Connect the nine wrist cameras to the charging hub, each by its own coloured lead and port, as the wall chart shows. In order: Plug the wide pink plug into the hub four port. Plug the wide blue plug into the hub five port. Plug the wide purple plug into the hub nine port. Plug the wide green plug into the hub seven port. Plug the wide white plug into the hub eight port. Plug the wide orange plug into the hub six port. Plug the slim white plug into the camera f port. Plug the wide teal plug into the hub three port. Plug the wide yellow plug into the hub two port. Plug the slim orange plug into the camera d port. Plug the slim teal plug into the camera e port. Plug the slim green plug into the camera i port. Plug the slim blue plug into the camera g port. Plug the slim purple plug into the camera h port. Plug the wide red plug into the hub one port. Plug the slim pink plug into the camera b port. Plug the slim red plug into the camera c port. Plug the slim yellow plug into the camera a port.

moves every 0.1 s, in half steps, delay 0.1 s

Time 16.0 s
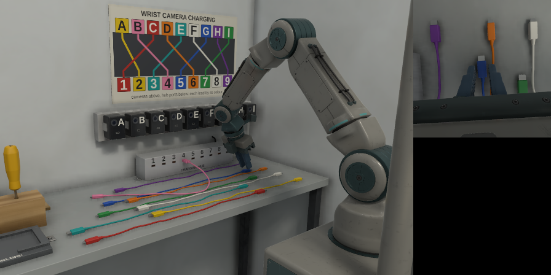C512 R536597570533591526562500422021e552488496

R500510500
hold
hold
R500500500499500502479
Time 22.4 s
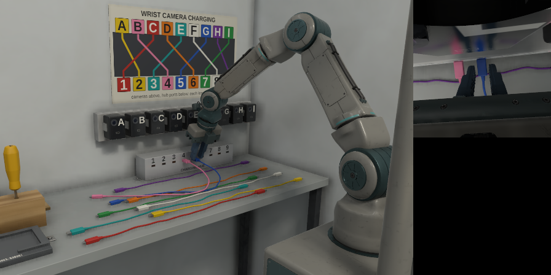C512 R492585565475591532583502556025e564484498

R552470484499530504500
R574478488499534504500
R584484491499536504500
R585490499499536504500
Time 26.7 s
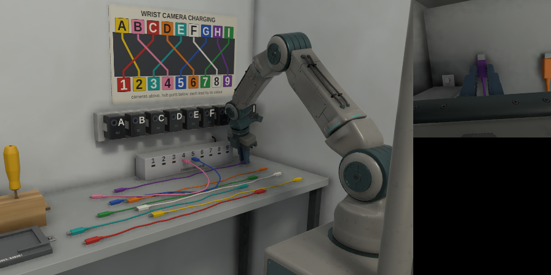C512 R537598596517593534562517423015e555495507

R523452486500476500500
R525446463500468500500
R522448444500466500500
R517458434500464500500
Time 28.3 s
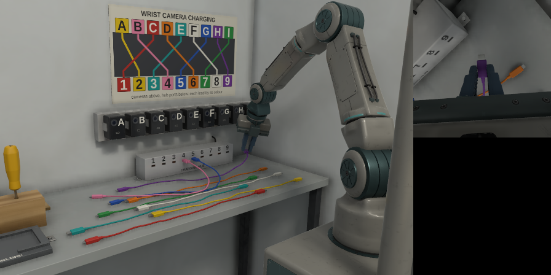C512 R535583581481592533598517511015e584479498

R478508510500464500500
R479508509500464500500
R477508508500462500500
R479510509500462500500
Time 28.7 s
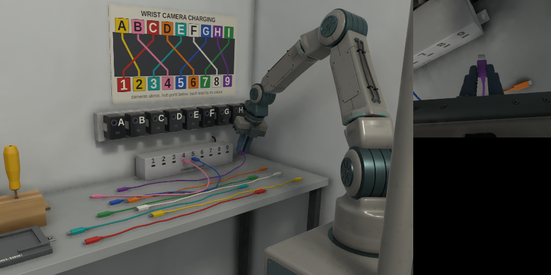C512 R530585582472592527591517537015e589484505

R480510513500466500500
R479510517500472500500
R483508516500480500500
R488504511500488500500
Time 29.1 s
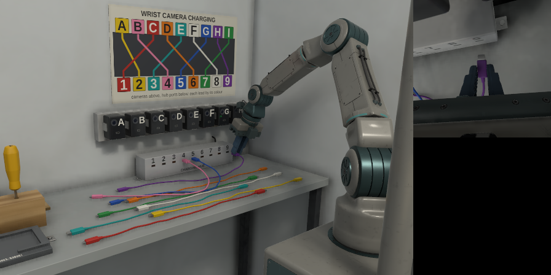C512 R526587585467592520580517557015e592490512

R496502507500494500500
hold
hold
hold
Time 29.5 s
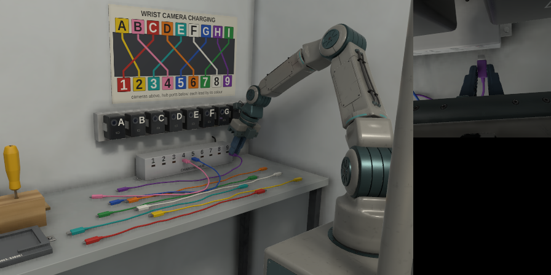C512 R525587587466592518578517560015e592491514

R499498502503500497500
R498498506507500491500
R495496509507498490500
R495496511507498490500
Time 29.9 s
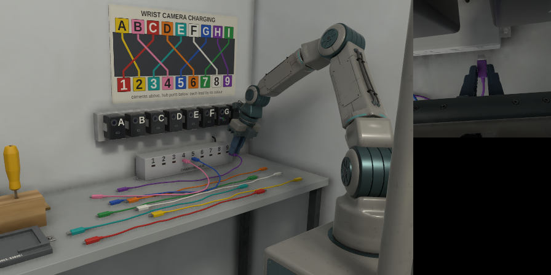C512 R525587587469593521578512561015e589490513

R494498513504500493500
R490498514503500497500
R490500514
R487500515
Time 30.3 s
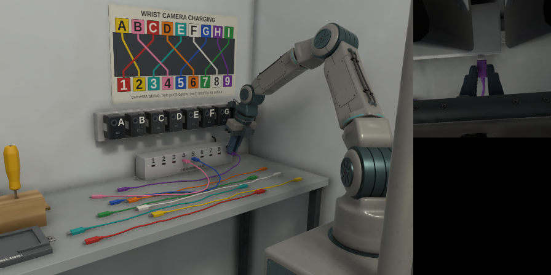C512 R523587590473594523578507562015e586491513

R484500518
R481500524
R484500520
R490500512
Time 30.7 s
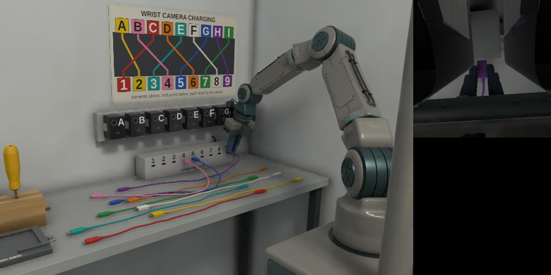C512 R522587591474594521578507562015e584493515

R496500505
R501500496
R502498494
R502498494
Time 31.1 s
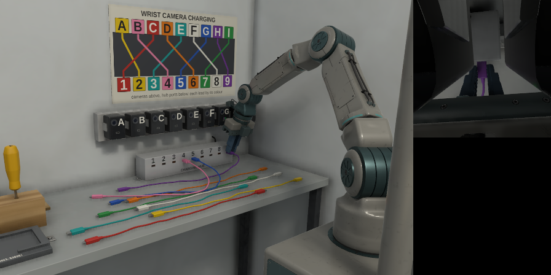C512 R522587591473593524579507562015e585491514

hold
hold
R501498498500500500500
hold
hold
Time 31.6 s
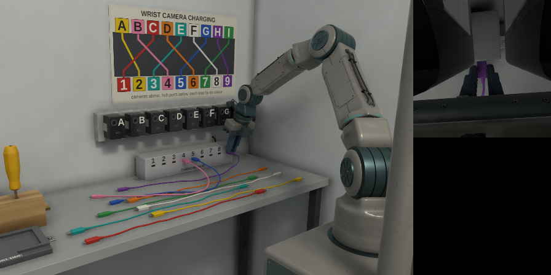C512 R522587591473593524579507561015e585491514

hold
R500500500500500500500
hold
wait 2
R500500500500500500510
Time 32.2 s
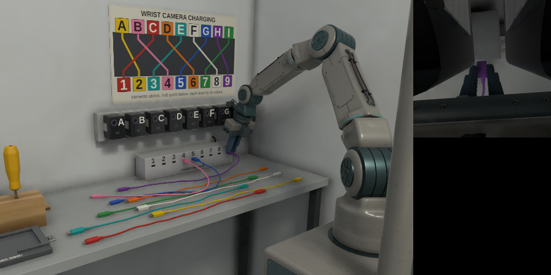C512 R522587591473593524579507561015e585491514

R500500500500500500507
hold
hold
R502496499500502500500
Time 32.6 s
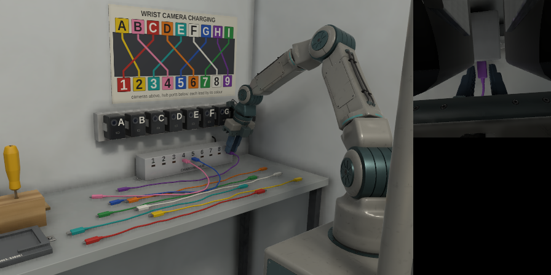C512 R522587591473593524579507561022e585491514

R507486491500506500500
R513474483499514502503
R518470474500524500500
R522472465502532501500
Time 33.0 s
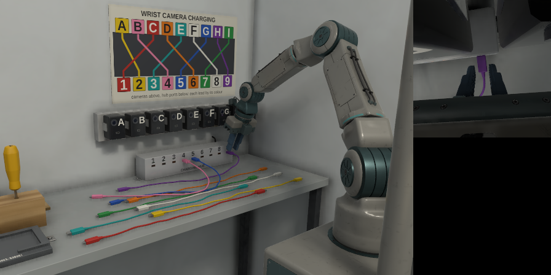C512 R525583588475593527585507553025e585487508

R521480456502536499500
R524486453502538499500
R523492455502538499500
R523492457502538499500
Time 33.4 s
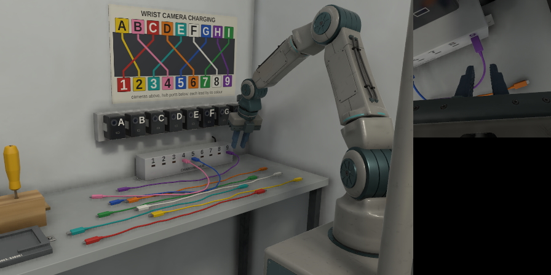C512 R529580579484593534596506529025e580478496

R518492459502538499500
R515494463502538499500
R511496468502538499500
R510498472502538499500
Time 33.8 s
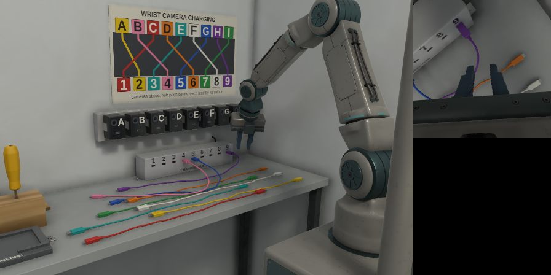C512 R533578571495592538600505502025e575474486

R508500473501538498500
R506500473501538498500
R506502473501538498500
R508504471502538499500
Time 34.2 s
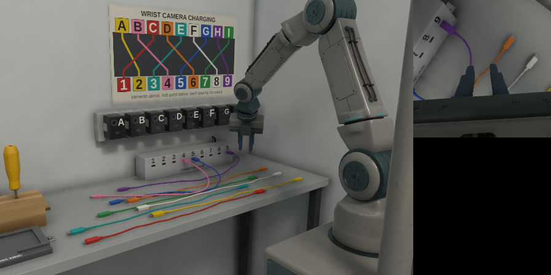C512 R534578565507592539597503474025e570473482

R510508472501538498500
R511510470501538496500
R511516468501538496500
R512518466501536498500
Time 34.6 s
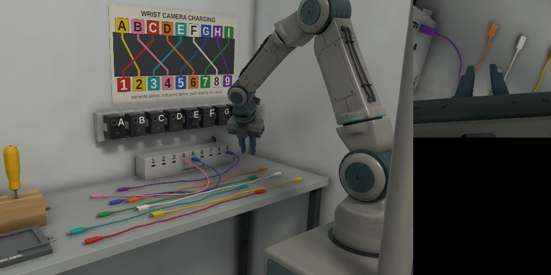C512 R536581559519591536586502449025e566474479

R512520464501538498500
R512522466501538498500
R509528476499534498500
R504532487499528498500
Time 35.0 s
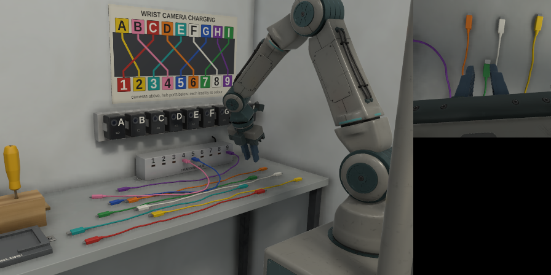C512 R539586552529591529569501428025e562475479

R501528496501520498500
R500520500501514498500
hold
hold
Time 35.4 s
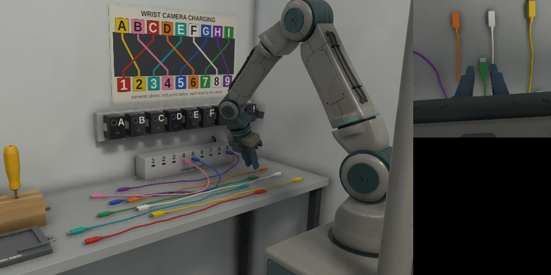C512 R539590551534590526561500421025e558478482

hold
hold
R499516498499500502495
R499532496
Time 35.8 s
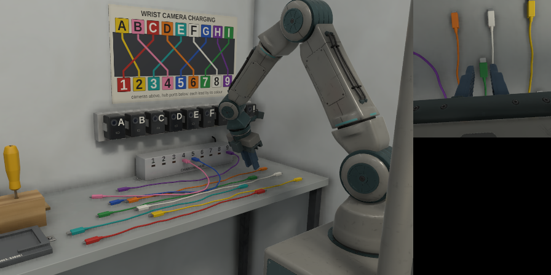C512 R539591551533591526561500421020e558478482

R499536498
R499530498
R501524498
R500518500
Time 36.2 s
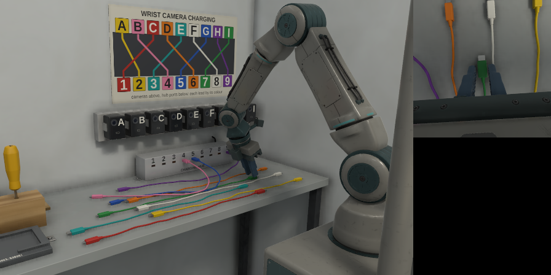C512 R539598551533591526561500421020e554480485

R499510502
hold
R500504500
R500504500500498500480
hold
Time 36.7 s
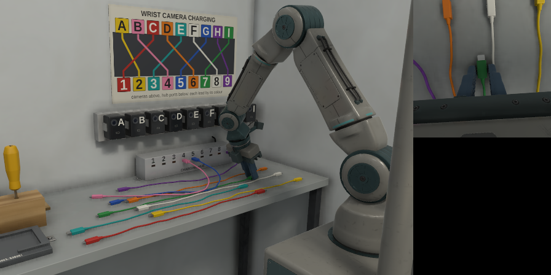C512 R539599551533591526561500421020e554481485

hold
hold
R501500502
R514490510499496502500
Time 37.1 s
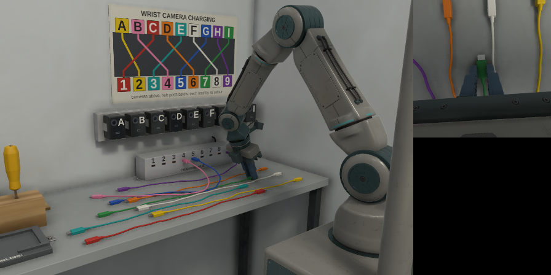C512 R539599551533591526562500421015e554481485

R526476518500488500500
R536460527500480500500
R531452532500472500500
R508458529500466500500
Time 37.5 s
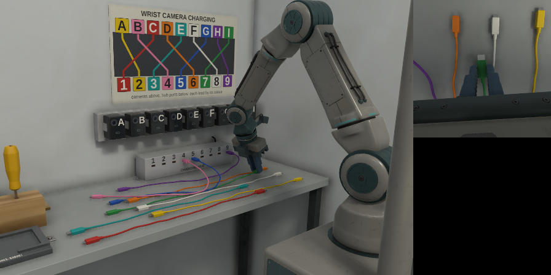C512 R545591556529591530572500430015e561477483

R481470524500462500500
R453484518500462500500
R438494514500462500500
R433498510500462500500e497506512
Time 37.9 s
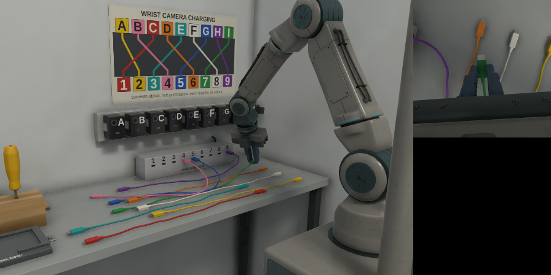C512 R537587560520591537588500452015e563476482

R435498511500462500500
R442500513500462500500
R447500512500460500500
R457500513500460500500
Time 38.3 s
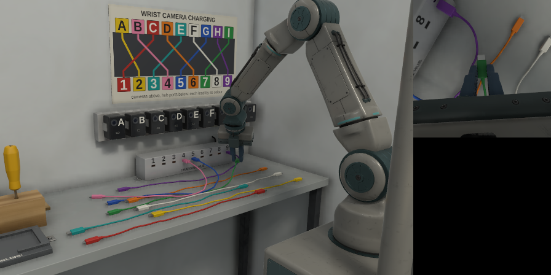C512 R524587562509591541598500479015e563477485

R465498513499462502500
R473498515499462502500
R479498515500462500500
R481498515500462500500
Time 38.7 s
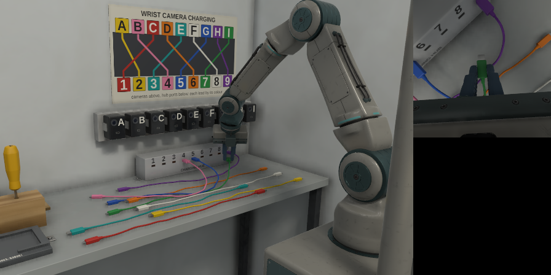C512 R518587565497591541600500507015e565478488

R483498516500462500500
R484498514500462500500
R484498514500462500500
R483500516499462502500
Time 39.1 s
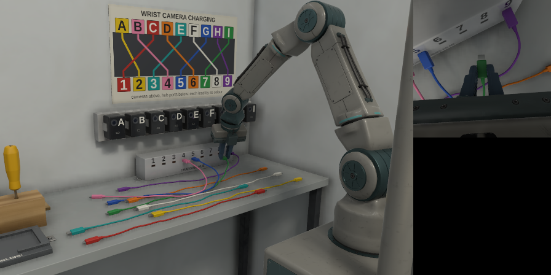C512 R514586568486591539594500534015e570479493

R483500516499462502500
R482502518500466500500
R482504520500470500500
R484508518500478500500
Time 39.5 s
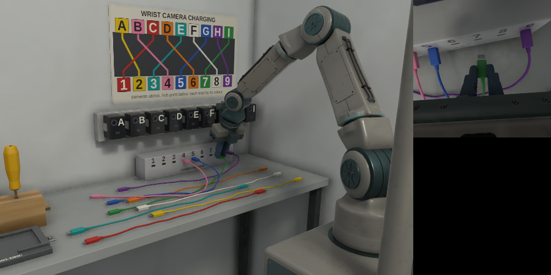C512 R510587572476591534582501557015e576482501

R490506514500486500500
R494502507500492500500
hold
hold
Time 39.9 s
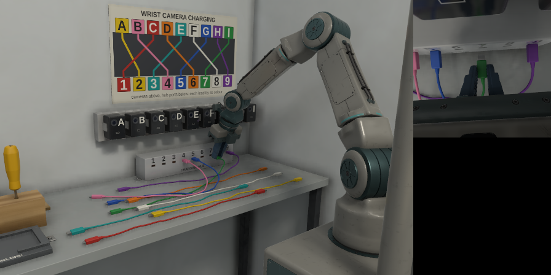C512 R509588574473591532578501562015e577484504

hold
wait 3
R496498507
R494498515501500502500e505508512
R491500516e504510516
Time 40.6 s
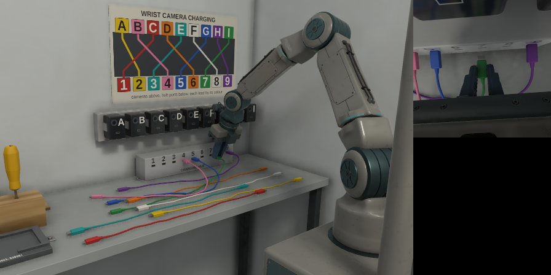C512 R509587575473591532578501562015e577485505

R491500516
R490500514
R487500515
R484500518
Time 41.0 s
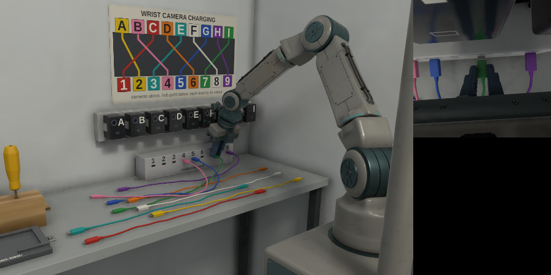C512 R507587578473591532578501562015e577487507

R482500520
R484500518
R488500513
R495500505
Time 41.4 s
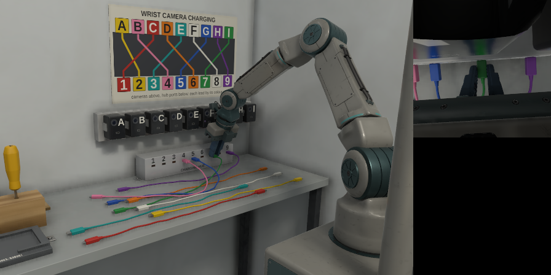C512 R506587579474591531579501562015e576488508

R501500498
R501500496
hold
hold
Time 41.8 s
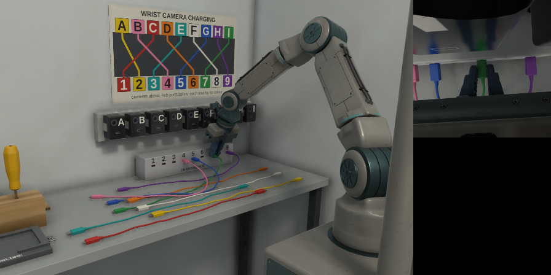C512 R506587579472590533579501562015e577487507

R501498498500500500510
R501498498500500500507
hold
hold
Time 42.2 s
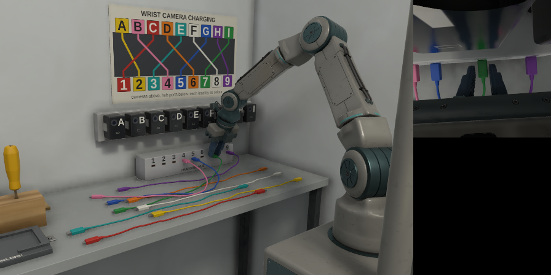C512 R506587578472590533579501562022e576487507

R503496497500496500500
R507484490500490500500
R505474474500480500503
R495472451498472499500
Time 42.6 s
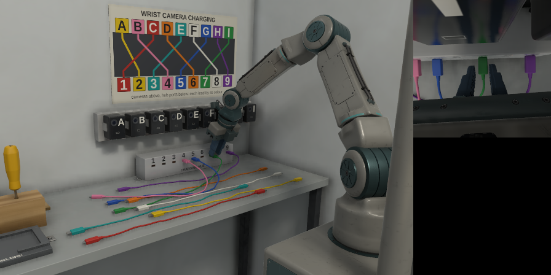C512 R507584576470590531574501567023e580485506

R481478428498466499500
R469484412500464500500
R462488406500462500500
R457492403499462498500
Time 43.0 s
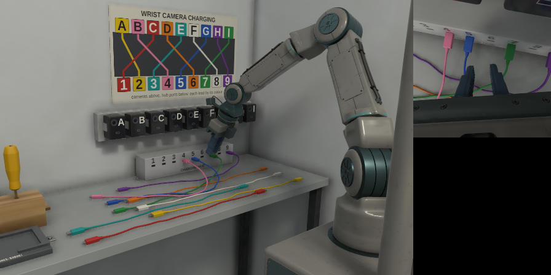C512 R502580559463590523554501584025e585481501

R456492406499462498500
R453494408500462500500e504500499
R452496412500462500500
R451498415498462499500
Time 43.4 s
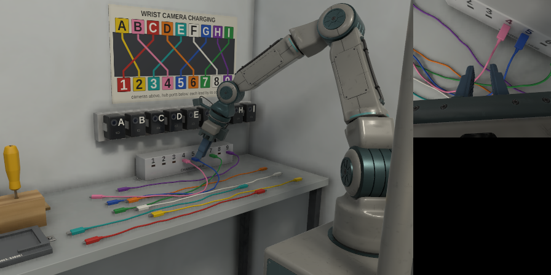C512 R492579539459590512529500596025e585480500

R447500416498462499500
R446500418500462500500
R446502418500462500500
R446504418500462500500
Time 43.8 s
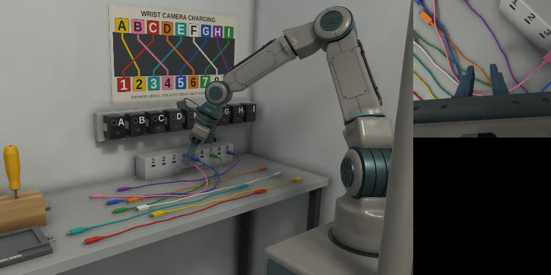C512 R481579522458591500502500600025e581482502

R446506418500462500500
R449508417500464500500
R449512415500464500500
R452516414500462500500e454532524
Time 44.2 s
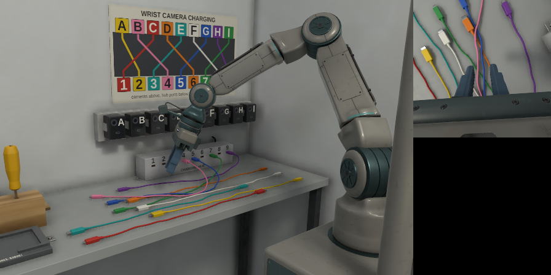C512 R470580504459591489475500597025e572486505

R452518414500462500500
R452520414500462500500
R459524426500464500500
R472530452500468500500
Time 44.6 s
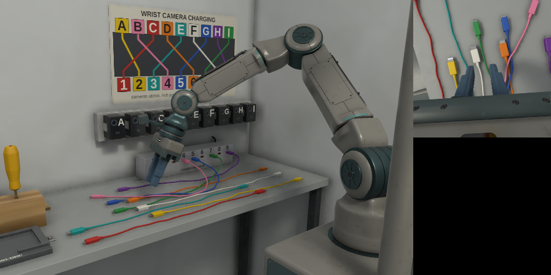C512 R460585486464591479449500586025e561494509

R486530477498474499500
R494524492500482500500
R498514499500490500500
R502506501
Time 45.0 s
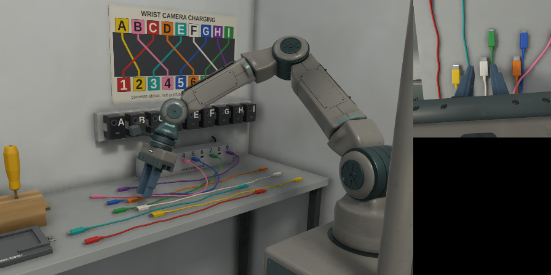C512 R458590483467591474438500578025e556500513

hold
hold
hold
R499512504499504502496
R496524505499506502500
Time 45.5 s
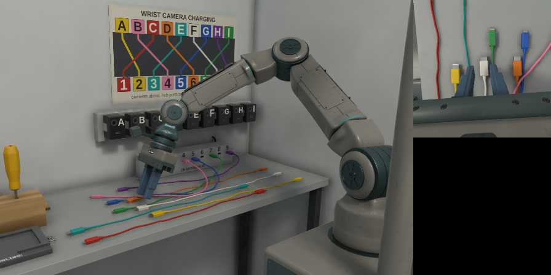C512 R458590484467591474438500578025e557500513

R497528503
R498522501500502500500
R501520502500502500500
R502516501
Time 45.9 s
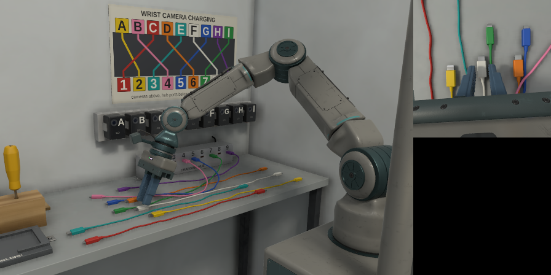C512 R458596484466590474440500580021e555502514

R500510500
hold
hold
R500500500500500500479
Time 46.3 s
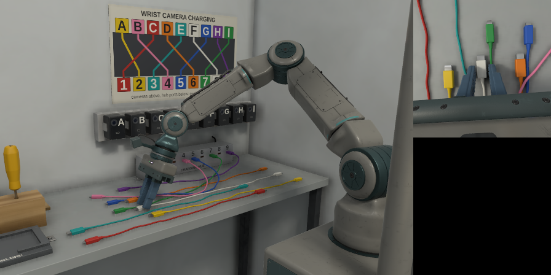C512 R458597484466590474440500580020e554502514

hold
hold
hold
R500496500500502500500
R502482499500508500500
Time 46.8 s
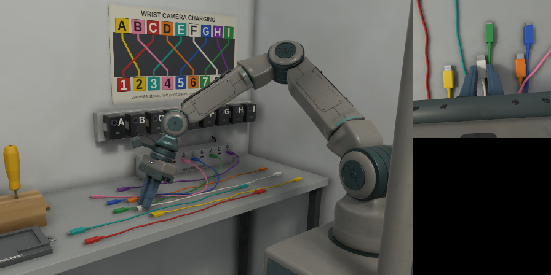C512 R458597484466590475440500580015e554502514

R507460496500516500500
R524434494500522500500
R543416496500526500500
R557408496500528500500
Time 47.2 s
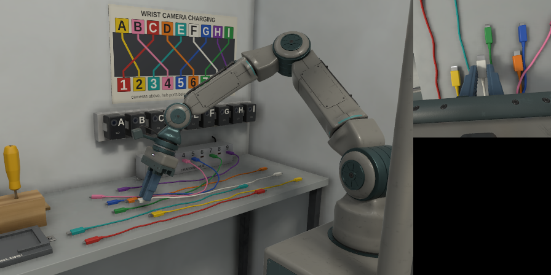C512 R461587484463590479451500587015e562490506

R565408498500526500500e586428439
R568410501501528498500e591436435
R568412509501530498500e590442426
R559424525499534498500
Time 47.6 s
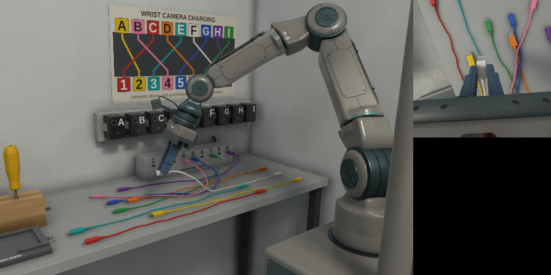C512 R475568484459590488470499595015e581476491

R549442545498538499500
R535466566498540499500
R523484581500540500500
R509498592500540500500
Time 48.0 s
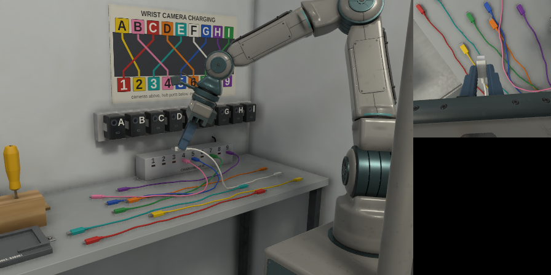C512 R484557494458591498497500600015e589470480

R503508599500540500500
R503512601502540501500
R504514603502540499500
R512516605502538501500
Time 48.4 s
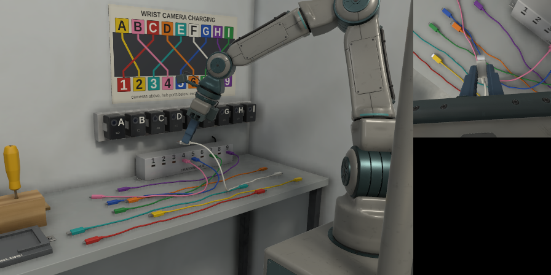C512 R485559515459591510526501597015e585471482

R519524609500538500500
R532530607500534500500
R542534599502530501500
R554538594502524501500
